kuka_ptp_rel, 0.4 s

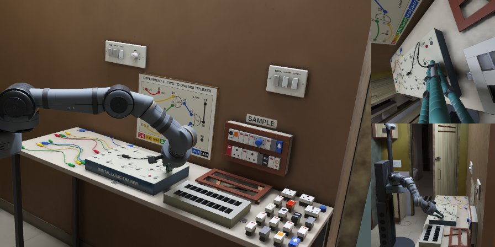R joints 83 -31 80 48 32 81 -116, 556 -396 82, 58 50 -64, 33 -86 -38, 15. Torso joints 773. Base. Camera -688 -1132 682, 84 46 -28, 49 -87 7

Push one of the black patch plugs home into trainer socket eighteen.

PTP_REL {A1 -2.21, A2 -3.30, A3 -7.94, A4 6.53, A5 -8.82, A6 -10.47, A7 14.60}
GRIP(0.0)
